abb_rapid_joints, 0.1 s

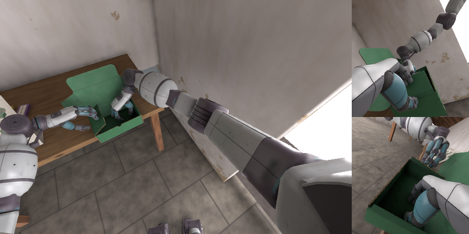R joints 62 -2 -61 50 80 -74 -77, 672 216 24, 0 1 -100, -39 92 1, 34, tips 21 31 153, 29 85 154, 5 86 155. L joints 13 35 9 92 98 -73 -66, 584 362 115, 20 -48 -86, -49 71 -51, 47, tips 21 -25 153, 30 -92 155, 6 -91 154. Torso joints 554. Base. Camera 116 -11 744, 57 -8 -82, -14 -99 0
T_ROB_R: MoveAbsJ [62.5,-1.7,-60.8,49.6,79.9,-73.6,-76.9], vmax, fine, tool0;
T_ROB_R: g_MoveTo 34.4;
T_ROB_R: Set_thumb [21.2,30.6,153.3];
T_ROB_R: Set_index [29.5,85.4,154.3];
T_ROB_R: Set_middle [5.5,85.6,154.7];
T_ROB_L: MoveAbsJ [12.5,35.2,9.1,92.1,97.7,-72.9,-65.8], vmax, fine, tool0;
T_ROB_L: g_MoveTo 46.8;
T_ROB_L: Set_thumb [21.4,-24.6,153.0];
T_ROB_L: Set_index [29.8,-92.3,155.1];
T_ROB_L: Set_middle [6.1,-91.3,154.2];
Set_torso [554.3];
Set_base [0.0,0.0,0.0];

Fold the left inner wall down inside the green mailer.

T_ROB_R: MoveAbsJ [62.2,-1.9,-60.3,48.4,80.6,-73.3,-78.4], vmax, fine, tool0;
T_ROB_R: g_MoveTo 35.6;
T_ROB_R: Set_thumb [20.5,29.4,153.7];
T_ROB_R: Set_index [29.4,85.5,154.2];
T_ROB_R: Set_middle [5.5,85.6,154.6];
T_ROB_L: MoveAbsJ [16.6,36.9,3.7,90.1,93.7,-75.2,-69.4], vmax, fine, tool0;
T_ROB_L: g_MoveTo 46.9;
T_ROB_L: Set_thumb [21.6,-24.7,153.1];
T_ROB_L: Set_index [29.8,-91.7,155.1];
T_ROB_L: Set_middle [6.2,-91.6,154.3];
Set_torso [553.4];
Set_base [0.0,-0.1,0.0];
